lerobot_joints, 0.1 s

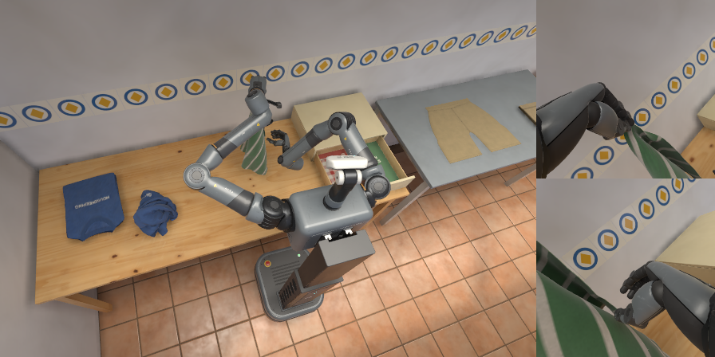R joints 111 17 -129 101 -161 74 47, 615 33 1099, 69 67 -27, 70 -72 0, 30, tips 17 24 124, 26 70 124, 6 70 124, -15 70 121. L joints 84 77 -57 120 59 -59 59, 625 111 1431, 44 -13 -89, -85 25 -46, 0, tips 13 -42 123, 23 -45 123, 6 -52 126, -13 -48 121. Torso joints 806. Base. Camera -298 420 2379, 45 -20 -87, -28 -96 8
{"right_j1.pos": 111.1, "right_j2.pos": 16.6, "right_j3.pos": -128.7, "right_j4.pos": 100.7, "right_j5.pos": -161.4, "right_j6.pos": 73.8, "right_j7.pos": 46.7, "right_grip.pos": 31, "right_thumb_x.pos": 16.6, "right_thumb_y.pos": 23.7, "right_thumb_z.pos": 123.6, "right_index_x.pos": 25.6, "right_index_y.pos": 69.9, "right_index_z.pos": 124.4, "right_middle_x.pos": 5.6, "right_middle_y.pos": 69.6, "right_middle_z.pos": 124.2, "right_ring_x.pos": -14.7, "right_ring_y.pos": 70.5, "right_ring_z.pos": 120.9, "left_j1.pos": 84.1, "left_j2.pos": 77.0, "left_j3.pos": -56.5, "left_j4.pos": 120.2, "left_j5.pos": 58.9, "left_j6.pos": -59.3, "left_j7.pos": 59.1, "left_grip.pos": 0, "left_thumb_x.pos": 13.3, "left_thumb_y.pos": -42.4, "left_thumb_z.pos": 122.7, "left_index_x.pos": 23.3, "left_index_y.pos": -45.3, "left_index_z.pos": 123.1, "left_middle_x.pos": 5.6, "left_middle_y.pos": -51.7, "left_middle_z.pos": 125.9, "left_ring_x.pos": -12.6, "left_ring_y.pos": -47.6, "left_ring_z.pos": 121.1, "t1.pos": 806.5, "forward.pos": 0.0, "left.pos": 0.0, "turn_left.pos": 0.0}

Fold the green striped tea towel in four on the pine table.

{"right_j1.pos": 110.1, "right_j2.pos": 15.9, "right_j3.pos": -128.1, "right_j4.pos": 97.6, "right_j5.pos": -161.4, "right_j6.pos": 72.1, "right_j7.pos": 46.0, "right_grip.pos": 31, "right_thumb_x.pos": 17.0, "right_thumb_y.pos": 23.3, "right_thumb_z.pos": 123.1, "right_index_x.pos": 25.5, "right_index_y.pos": 70.1, "right_index_z.pos": 124.4, "right_middle_x.pos": 5.6, "right_middle_y.pos": 69.8, "right_middle_z.pos": 124.3, "right_ring_x.pos": -15.1, "right_ring_y.pos": 70.4, "right_ring_z.pos": 120.9, "left_j1.pos": 84.1, "left_j2.pos": 77.0, "left_j3.pos": -56.5, "left_j4.pos": 120.2, "left_j5.pos": 58.8, "left_j6.pos": -59.3, "left_j7.pos": 59.1, "left_grip.pos": 0, "left_thumb_x.pos": 21.4, "left_thumb_y.pos": -75.2, "left_thumb_z.pos": 104.8, "left_index_x.pos": 21.6, "left_index_y.pos": -27.1, "left_index_z.pos": 113.5, "left_middle_x.pos": 5.6, "left_middle_y.pos": -38.5, "left_middle_z.pos": 118.9, "left_ring_x.pos": -13.1, "left_ring_y.pos": -48.1, "left_ring_z.pos": 121.1, "t1.pos": 806.5, "forward.pos": 0.0, "left.pos": 0.0, "turn_left.pos": 0.0}
